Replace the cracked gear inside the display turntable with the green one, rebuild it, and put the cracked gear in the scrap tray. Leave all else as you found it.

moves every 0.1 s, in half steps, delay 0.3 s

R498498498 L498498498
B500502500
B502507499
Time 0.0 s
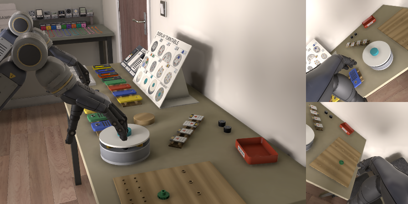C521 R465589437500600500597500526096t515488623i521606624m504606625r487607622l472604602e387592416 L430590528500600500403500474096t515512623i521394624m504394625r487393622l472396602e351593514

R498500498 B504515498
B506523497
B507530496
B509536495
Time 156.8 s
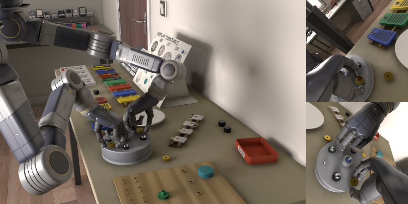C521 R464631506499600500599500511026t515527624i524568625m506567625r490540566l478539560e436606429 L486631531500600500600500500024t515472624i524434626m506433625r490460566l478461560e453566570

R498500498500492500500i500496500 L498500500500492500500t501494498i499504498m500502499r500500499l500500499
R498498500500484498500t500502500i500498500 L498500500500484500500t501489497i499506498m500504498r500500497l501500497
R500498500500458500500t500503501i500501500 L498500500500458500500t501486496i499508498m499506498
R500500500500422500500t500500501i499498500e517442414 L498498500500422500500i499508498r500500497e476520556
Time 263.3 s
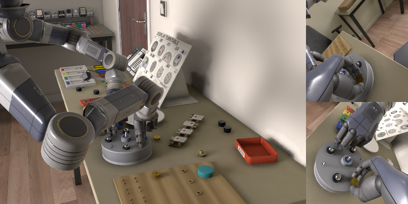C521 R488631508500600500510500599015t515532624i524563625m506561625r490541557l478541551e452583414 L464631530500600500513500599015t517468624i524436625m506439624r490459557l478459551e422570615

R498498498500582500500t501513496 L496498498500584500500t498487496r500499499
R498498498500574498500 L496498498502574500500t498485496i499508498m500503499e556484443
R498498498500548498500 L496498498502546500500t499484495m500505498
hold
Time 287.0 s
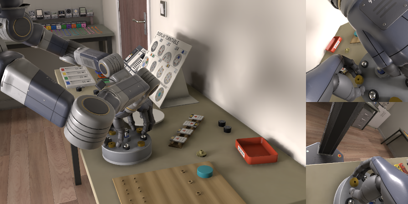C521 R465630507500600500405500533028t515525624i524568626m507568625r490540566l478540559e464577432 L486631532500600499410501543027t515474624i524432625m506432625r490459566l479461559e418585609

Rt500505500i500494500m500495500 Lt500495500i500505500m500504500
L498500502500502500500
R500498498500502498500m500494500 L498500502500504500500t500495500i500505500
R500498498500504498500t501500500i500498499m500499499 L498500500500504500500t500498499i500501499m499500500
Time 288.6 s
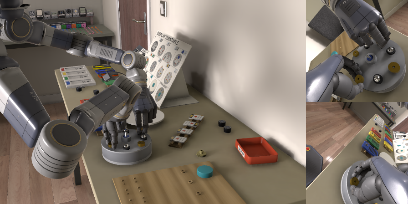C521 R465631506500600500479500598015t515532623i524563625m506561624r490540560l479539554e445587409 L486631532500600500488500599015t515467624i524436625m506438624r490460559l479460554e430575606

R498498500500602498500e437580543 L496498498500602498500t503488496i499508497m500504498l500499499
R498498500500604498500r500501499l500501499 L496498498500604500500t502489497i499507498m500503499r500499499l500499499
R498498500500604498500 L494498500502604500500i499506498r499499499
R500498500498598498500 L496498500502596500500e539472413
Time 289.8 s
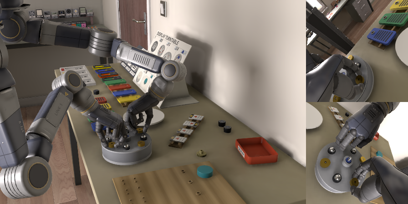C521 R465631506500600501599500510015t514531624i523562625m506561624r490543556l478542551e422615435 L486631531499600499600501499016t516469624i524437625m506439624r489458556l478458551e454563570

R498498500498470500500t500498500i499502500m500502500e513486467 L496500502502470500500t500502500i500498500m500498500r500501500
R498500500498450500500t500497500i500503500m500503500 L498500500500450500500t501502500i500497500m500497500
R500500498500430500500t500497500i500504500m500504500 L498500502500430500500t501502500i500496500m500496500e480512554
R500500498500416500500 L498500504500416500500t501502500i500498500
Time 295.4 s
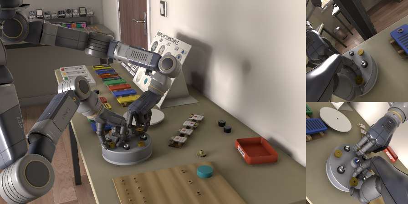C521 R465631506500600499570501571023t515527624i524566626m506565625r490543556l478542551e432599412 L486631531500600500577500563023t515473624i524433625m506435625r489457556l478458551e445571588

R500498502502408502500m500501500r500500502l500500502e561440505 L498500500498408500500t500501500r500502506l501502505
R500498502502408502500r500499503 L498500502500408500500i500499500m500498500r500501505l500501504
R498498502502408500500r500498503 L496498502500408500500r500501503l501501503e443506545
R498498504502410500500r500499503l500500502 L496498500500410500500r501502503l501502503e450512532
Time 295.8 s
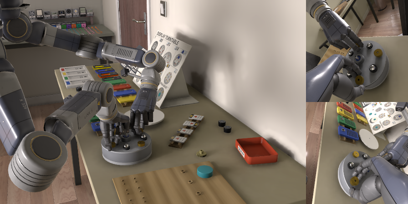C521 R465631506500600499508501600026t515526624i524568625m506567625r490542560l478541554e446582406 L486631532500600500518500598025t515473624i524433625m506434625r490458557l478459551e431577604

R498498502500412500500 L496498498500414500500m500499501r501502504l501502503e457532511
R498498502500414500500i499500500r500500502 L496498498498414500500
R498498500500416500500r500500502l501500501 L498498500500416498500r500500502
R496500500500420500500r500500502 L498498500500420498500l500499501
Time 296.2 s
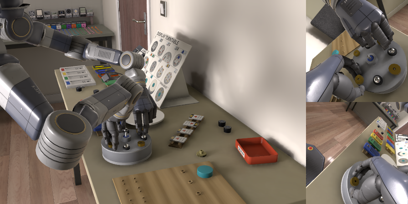C521 R465631506500600500443500582026t515526624i524568626m506568625r490540563l478541556e457577417 L486631532500600501452499588027t515474624i524432625m506433625r490460562l479461556e420581610

R498498500500446500500 L500498500500444500500r499499501
R498500500500478500500l500499501 L500498500500476500500l500499501
Re504492504 L500500500502494500500r500499501
hold
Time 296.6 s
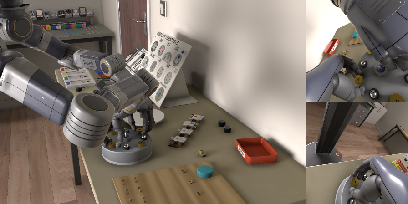C521 R465631507500600500406500535027t515526624i523568626m506568625r490540565l478541557e465574431 L486631532500600499411501546027t515474624i524432625m506432626r490461565l479462558e416589607

Rl501500501
Ri500498500m500499501l501499501 Lm500502500
Rt500504501i500495500m500496501 Lt500496501i500503501m500506500
R496498500500502500500i500495500 L498498500500502500500
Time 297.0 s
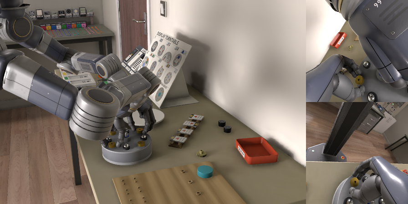C521 R465631507500600500405500531027t515526624i523568626m506568625r490540566l478540559e466573432 L486631532500600500409500541027t515474624i524432625m506432626r490460566l479461559e416590606

Rt500504500i500496500m500495500 Lt500496500i500504500
R498498500500502500500t500503499m500497499 L498500500500502500500t500497499m500502499
R498500500500508500500t501511496i499494498m500495497r500500498l500500499 L498500500500508500500t500493498i499504499m500505498r500500499l500500499
R498500498500516500500t502518494i499491497m500492496r500500497l501500497 L498500500500516500500t501488496i499506498m500507497r500500497l501500497
R498498498500538500500m500493497 L498500500500538500500t501483495i499509498m499509497
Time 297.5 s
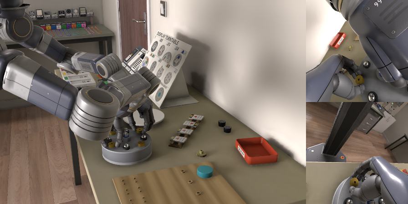C521 R465630507500600500405500532019t515529625i523563626m506563626r490540566l479539559e466573431 L486631532500600500409500542020t515470625i524435626m506437626r490460566l479461559e416589606

R498498498500566498500t502518494i499491497r500500497e469518442 L498500500500566500500t501483495r500500497
R498498498500580498500r500500497l501500498 L498498498500580500500t501483494i498509497r500500497l501499498
R498498496502582500500m499493498l500500498e454516431 L500498498500584500500t501484495i498509497m500508497l500500498
R498498498502584500500t503517495r500500497l500500498 L500498498500584500500t500487496i498508497m500507497r500500497l500500498
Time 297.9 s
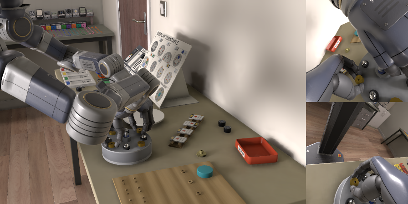C521 R465631507500600499414500552016t515531624i524562625m506561624r490540563l479539557e461576424 L486631532500600500420500561015t516468624i524436625m506439625r490460563l479461557e417583610

R498498498500586500500t503516495l500500498 L500498498500586500500t500488497i499507498r500500497l500500498
R496498498500590500500m500494497r500501497l500501498 L498498498500592500500t500489497m500505498l500499498
R496500496500592500500t502514496l500501498 L498498498498594500500t500490497i499506498r500499497l500499498
R496500496500590500500t502513497i499492498m500495498r500501498 L498498498498592500500t500491497
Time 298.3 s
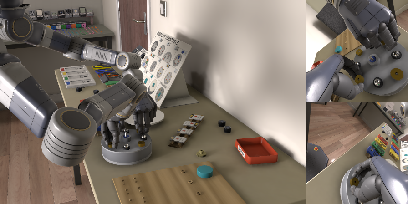C521 R465631507500600500462500592015t515531624i524562625m505561625r490540560l479539554e451580410 L486631532500600501471499596015t516468624i524436625m506439625r491460560l479461554e426578608

R494500498498592500500t502512497r500501498l500501499 L498498498500592498500t500492498i499505499m501504499l500499499e569470434
R494500498498598500500m500495498l500501499 L498498498500598498500r499499499l500499499
R496498500500602500500t502511497i499493498m500495498r500501499 L496498498500602500500t500491497m500504498
R496498500500604500500t502509498i499494498m500496499r500502499l500501499 L496498498500602500500r499499499l500499499e559464407
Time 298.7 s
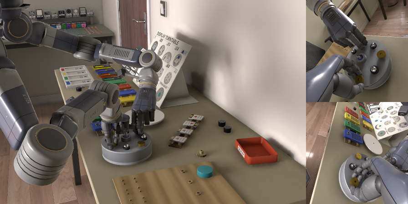C521 R465631506500600500529500596015t515531624i524563625m506561625r490541558l478540552e440588406 L487631532500600500539500592016t515468624i524436625m506439625r491459557l479460552e439574596

R496498500498600498500t502508498m500497499 L496500500502598500500t500492498i499504499r500499499
R496498500498590498500t502508498i499495498 L496498500502590498500t500491498m500503499
R494500498498570500500t502507498i499496499m500498499 L496498500500570498500t501489497i499505498m500504498
R494500498496538500500i499497499 L498498500500536500500r500499500
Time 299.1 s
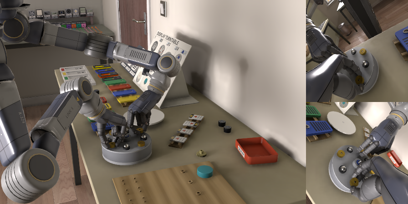C521 R465631506499600501587500550016t514530624i524562625m506561625r490542556l478541551e430606421 L486631531500600499592501540016t515469624i524437625m506439625r490458556l478458551e451567577

Rr499500501l501500501 Lt500490497
Rt502507498i499495498 Lt500490497m500504499
Rt502508498i499494498m500496498 Lt500488496i499506498m500505498
R498500500500500500500t502509498i499493498r500500499 Lt500487496i499507498
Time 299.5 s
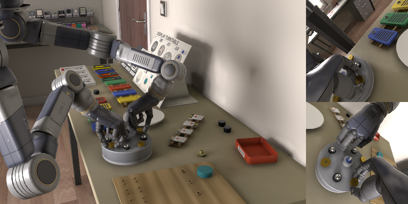C521 R465631506500600500599500510017t515530624i524563625m506562625r490543556l478542551e428612432 L486631531499600499600501500016t516469624i523436625m506439625r490457556l478458551e454565570

Rt502511497i499492498m500495498l500500499 Lt500488496
R496498498t502510497i499493498 L496496502t500488496
Rt502508498i499494498m500497499
Rt501507498 Lt500487496
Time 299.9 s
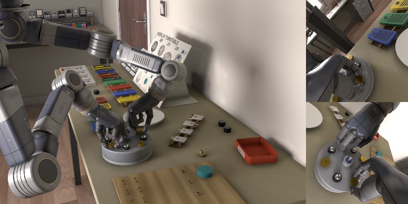C521 R465631506500600500599500510016t515530624i524563625m506561625r490543557l478542552e428612432 L486631531500600500600500500016t515468624i524436625m506439625r490457556l478458551e454565570

Lm500506497
L496496500500502500500
Ri499494498 Lt501489497i499506499m500505498
R498498500500494500500t500503499i500498499m500499499 L496496500500494500500t500495499i500502500m500502500e502494500
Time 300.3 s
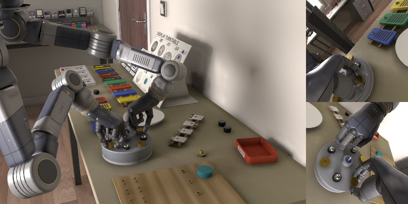C521 R464631506500600500599500510016t516531624i524563625m506561625r490543556l478542551e428612432 L486631531500600500600500500016t515468624i524437625m506439625r490457556l478458551e454565570

R498498500500484500500t500499500i500501500m500501500 L496496500500484500500t500501500i500499500m500499500
R498498500500466500500t500498500i500502500m500502500 L498496500500466498500t500502500i500498500m500498500
R500498500500446500500t500497500i500503500m500503500e515470441 L498498500500448500500t500503500i500497500m500497500
R500498500500428500500t500497500i500503500m500504500 L498500502500428500500i500497500m500496500
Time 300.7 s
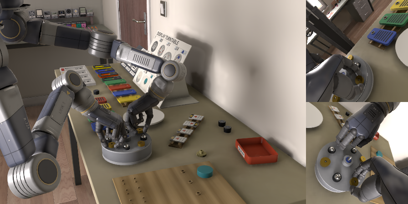C521 R465631506500600500599500514017t516530624i524563625m506562625r490543556l478542551e428611431 L486631531499600500600501503017t514469624i524436625m506438625r490457556l478458551e453564571

R500500500500416500500m500504500r500499502l500499501 L498500502500414500500m500497500e467522571
R498500500500410500500r500497503 L498498502500408500500t501502500i500499500m500497500r500501502l500501501
R498500500502406500500m500502500r500498506l501498505 L498500502500408500500m500498500r500500504l501502505
R498498500502406502500t499499500r500499504l501499504 L498500502500408498500t501502500m500498500r500501504l500502504e440530575
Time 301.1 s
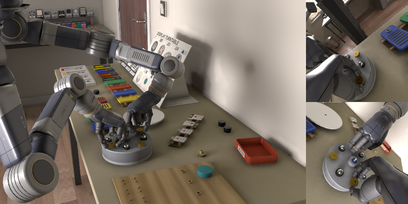C521 R465631506500600499583501555024t516527624i524567625m506565625r490543556l478542551e432602416 L486631531500600500589500546023t514472624i524433625m506435625r490457556l478458551e449569583

R502498500500408502500r500500503 L498498502500408498500r500502506l501502504
R502498502502408500500r500500502l500500502e558434503 L496498502498406500500r500502505l500501504e433524564
R502496502502408500500r500500502 L496498502498406500500r500500503l501501504
R500496502502408500500r500500502l500500502 L496498502500408500500r500500502l500500503
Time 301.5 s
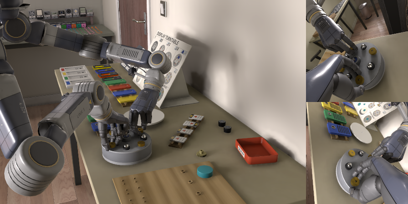C521 R464631506500600499528501596026t515526624i524568625m506568625r490540561l478540555e444582405 L487631532500600501538499592026t515474624i524432625m506432625r490458560l478460555e436575600

R496498504502410502500r500500502 L496500500500412500500r500500502
R496498502502412502500r500500502l500500502 L496500498498414500500e455530514
R498498502500414500500r500500502 L498498498498414500500
R498498502500416498500 L498498500500416500500
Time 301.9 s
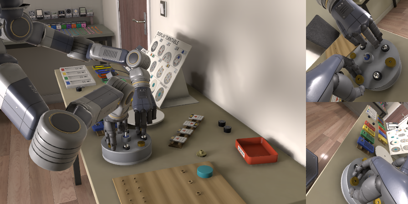C521 R465631506500600499461501592027t515526624i524567625m506568625r490540563l478540557e455576413 L486631532500600501470499595027t515474624i524432625m506432625r490459564l479461559e423579610

R498500500500418500500l501500501e542476575 L498498500500418500500
R498500500500438500500 L498498500500438500500
R498498500500472500500 L500498500502470498500
Rl500499501 L500500500502492500500
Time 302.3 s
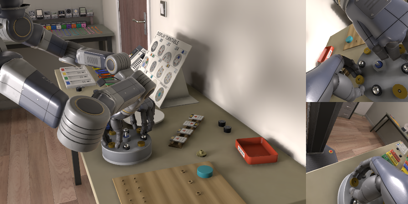C521 R465630507500600500413500550027t515526624i524567625m506568625r490540566l478540559e465573428 L486631532500600500419500559027t515474624i524432625m506432625r490459566l478461559e416587608

hold
hold
hold
hold
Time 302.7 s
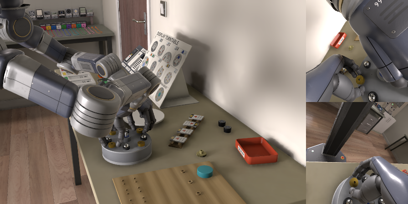C521 R465630507500600500405500531027t515526624i524567625m506568625r490540566l479539559e466572431 L486631532500600500409500541027t515474624i524432625m506432625r490459566l478461559e416589606

R498500498 L498500498
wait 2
L498500500
hold
Rt500503500i500496500m500497500 Lt500497500i500504500m500504500
Rt500504500m500496500 Lt500496500i500505500m500505500
Ri500495500 L498498498500502500500i500505500m500505500
R498500500500502500500t500504500m500496500 Lt500497500m500503500
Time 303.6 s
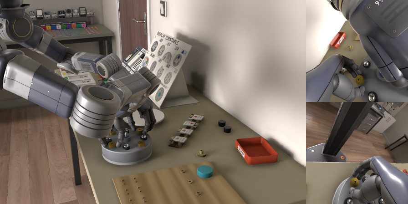C521 R465631507500600500405500531027t515526624i524567625m506568625r490540566l478539560e466572431 L486631532500600500409500541027t515474624i524432625m506432625r490459566l478461559e416589606

R498500500500504500500t500503499m500499499l501500499 L498500500500504500500t500497499i499503499m500501499
R498498500500510500500t501510497i499495498m500497498r500500497l501501498 L498500500500510500500t501491497i499506498m500504498r500500498l501500498
R498498498500520500500t501508498m500498499l501500497 L498500500500520500500t501486496i499508497m500506497r500500497
R498500498500546498500t501509498i499494499m500497500r500500497l501500497 L498500500500546500500l501499497
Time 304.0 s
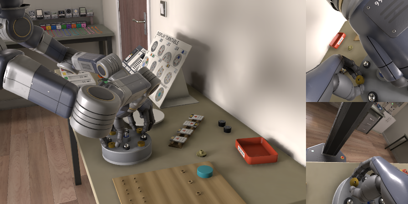C521 R465631507500600500405500532019t515530624i524564626m506563625r490540566l478539560e466572431 L486631532500600500409500542019t515471624i524436626m506437625r490459566l478461559e416589607

R498500498500572498500t501509498i499494499m500497500r500500497l501500497e467514436 L498500498500572500500t501487496i499509497m500505498r500500497
R498498498500584500500t502511497i499493498m500496499r500500497 L498498498500584500500t502486496i498510497m500506498r500500497l501500498e527458512
R498500498502584500500t502513496i498492497m500496498l500500498 L500498498500586500500t502484495i498511497m500507498l500500498
R498500498502586500500r500500497l500500498e453512438 L500498498500586500500t502482494i498512496m500508497r500500497l500500498
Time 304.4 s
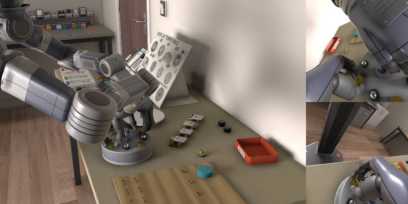C521 R465631507500600499417501556016t515531624i524563625m506562624r490540563l479539557e461574422 L486631532500600500423500564015t515468623i524437625m506439624r490459563l479460557e418582610

R498498498500590500500t502511497i499494498m500497499l500500498 L498498498500590500500t502483494l500500498
R498500498498592500500t502513497i499492498m500496499r500501497l500501498e445536460 L498498498498594500500t502484495i498511497m499507497r500499497l500499498
R498500498500594500500t503515495i498490497m500494498l500501498e438558477 L498498498498594500500t502486495i498510497m499506497l500499498
R496500498500594500500t503517495i498489497m500493497 L496498500500594498500t502487496r499499498l500499498
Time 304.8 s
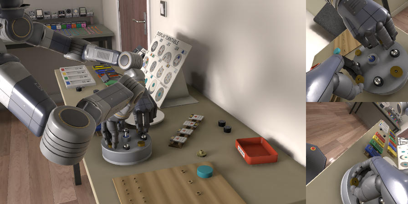C521 R465631506500600500468500595015t514532624i524563625m506561624r490540560l479539554e451577408 L487631532500600501477499597014t515468623i524437625m506439624r490459560l479460554e427578607

R496500498498596500500t503515495i498490497m500494497r500501499l500501499e443576519 L496498500500598498500t502488496i499509497m500505498r499499498
R498500500498600500500t503513496 L498500500500602500500t502492498i499507498m500503499l500499499
R498500500500604498500t502512496i498491497m500495498r499501499l500501499 L496498500500604500500t502493498i499506498m500502499r500499499e565462407
R498498500500604498500t502512496r499501499l500501499 L496498500502602500500r500499499
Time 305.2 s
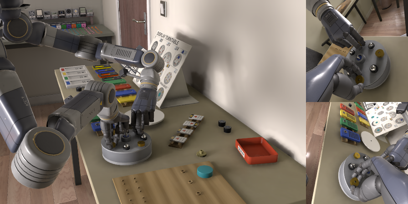C521 R465631506500600500537500593015t515532624i524563625m506561624r490541557l479540552e438591407 L487631532500600500547500588015t515468623i524437625m506439624r490458557l479459552e441573594

R498498500498596500500i499492498m500496499 L496498500502594500500t501492498
R496500498498584500500r500502499e485548595 L496498500500582500500
R496500498496556500500 L498498502500552500500t501490497i499507498m500503499
L498498502500520500500t501489497i499508498m500504499
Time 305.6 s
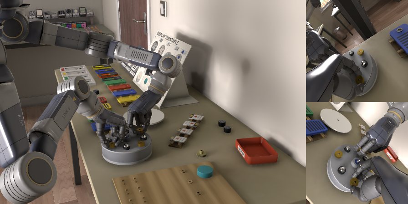C521 R465630506500600501591500542015t515531624i524563625m506561624r490542556l478542551e428609425 L486631531500600500595500531016t515469624i523437625m506439624r490457556l478458551e452567575

R498500498498504500500t502508498i498494498m500498499
Rt502506498i498495498 Lt502488497i499509498m500505498
Lt502487496
Rt500506498 Lt502488497i499508498
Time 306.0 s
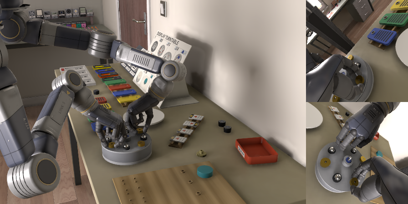C521 R465631506500600500599500510015t515532624i525563626m506561624r490543556l478542551e428612433 L486631531499600500600501500015t515469624i524437625m506439625r490457556l478458551e454565570

R498498500500494500500t500503500i500498500m500499500 L498498502500494500500t501495499i499503499m500502499
R498498500500484500500t499500500i501500500m500501500 L498498502500486500500t500501500i500499500m500499500e497496508
R498498500500466500500t500498500i500502500m500502500 L498500502500466498500t500502500i500498500m500498500
R498500500500446500500t500497500i500503500m500504500 L498500502500446498500t500503500i500497500m500497500
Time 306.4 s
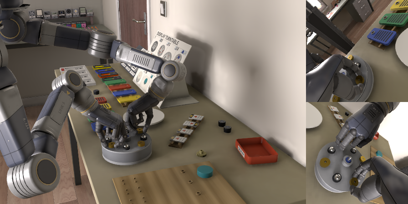C521 R465631506500600500599500511016t516531624i524564625m506561624r490543556l478542551e428612432 L486631531499600500600501500015t514469624i524437626m506439624r490457556l478458551e454565570

R498500500500428500500t500497500i500503500m500504500 L498500502500426500500t501503500i500497500m500497500e478518556
R498500500500414500500 L498500502500414500500
R498498500500408500500i500502500m500502500r500499502l500499501 L498498500500408500500i500498500
R498498500500408500500m500502501r500496504l501498505e555412435 L498500500498408500500i500498500e446532581
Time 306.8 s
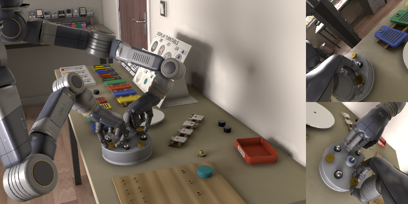C521 R465631506500600500591500541021t516528624i524566626m506564624r490543556l478542551e429606420 L486631531500600500595500531021t514471624i524435626m506436625r490457556l478458551e451567578

R500498500502408500500t499499500r500499505l500499504 L498500502498408500500i500498500m500499500r500500501
R500498502502408502500r500499503l500499503 L496498502500406500500m500498500r500501502l500501501
R502498502502408502500r500500502l501498503e558434503 L496498500500406500500e431526564
R502498504502406500500r500500502l501498503 L498500502500408500500r500502503l500501501
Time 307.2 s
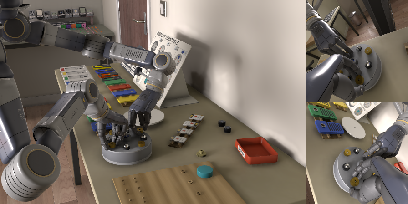C521 R465631506500600499544501590026t516527624i524568626m506567625r490541558l478540553e440588406 L487631532500600500554500584024t515473624i524433626m506435625r490457556l478458551e439574596

R500498504502408500500r500500502 L498500502500410498500t500501500r500502503l500500502
R496498502500410500500r500500502 L496500500500410498500r500502503l501502503e449506536
R496498502500412500500r500500502l500500501 L496498498500412500500r500500502
R498498502502416502500r500500502l500500501 L496500498498416500500r500500502l501501502
